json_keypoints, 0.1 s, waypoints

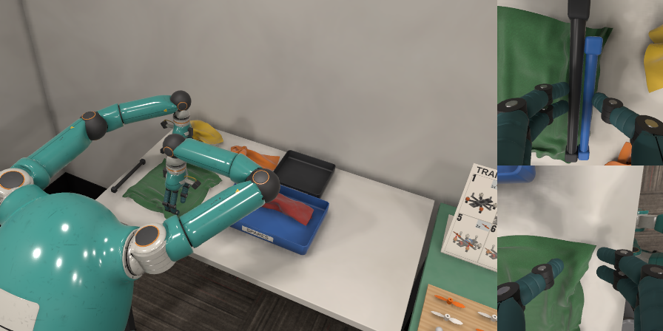R 385 -125 79, -1 0 -100, -100 1 1, 36, tips 0 -27 145, 12 27 147, -12 26 147. L 638 8 55, 0 0 -100, 100 -1 0, 24, tips 0 22 146, 12 -19 147, -12 -20 147. Base. Camera -546 -745 1163, 71 29 -64, 42 -91 5
{"right": {"points": [386.7, -124.6, 198.7, 413.6, -125.3, 78.4, 357.2, -124.8, 79.1], "thumb": [0.0, -27.2, 145.5], "index": [11.5, 26.6, 146.8], "middle": [-11.5, 26.2, 146.5]}, "left": {"points": [638.1, 8.0, 174.9, 660.1, 7.9, 54.9, 616.3, 8.4, 54.9], "thumb": [0.0, 21.5, 145.7], "index": [11.5, -19.2, 146.9], "middle": [-11.5, -19.5, 146.9]}, "base": [0.0, 0.0, 0.000]}

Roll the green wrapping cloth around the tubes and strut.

{"right": {"points": [385.8, -124.1, 198.8, 413.4, -125.2, 78.7, 357.0, -125.0, 78.9], "thumb": [0.0, -27.6, 145.2], "index": [11.5, 26.3, 146.7], "middle": [-11.5, 27.0, 147.1]}, "left": {"points": [603.3, 2.0, 176.6, 616.6, 1.2, 56.5, 587.8, 1.2, 56.8], "thumb": [0.0, 12.3, 142.8], "index": [11.5, -12.4, 144.9], "middle": [-11.5, -12.2, 144.8]}, "base": [0.0, -0.2, 0.000]}
